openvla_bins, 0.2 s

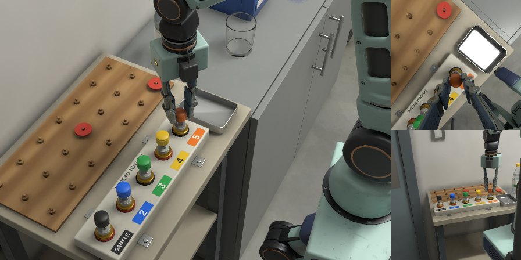R -31 -41 1180, -1 65 76, 90 -32 29, 25. Camera 961, 1 -65 -76

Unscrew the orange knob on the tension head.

128 128 128 128 123 122 29
